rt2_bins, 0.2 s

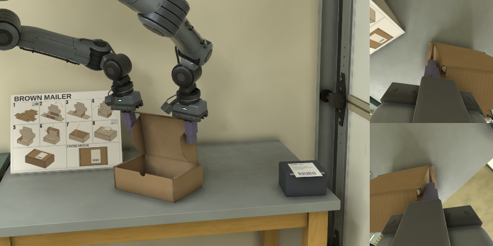R 567 -238 991, 17 8 -98, 6 -100 -7, 0. L 554 -11 991, 18 -6 -98, 6 -100 7, 0. Base. Camera -722 -1225 1471, 76 60 -26, 61 -79 -3

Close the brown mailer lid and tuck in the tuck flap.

0 112 127 117 128 128 128 254 112 127 117 128 128 128 255 128 128 128
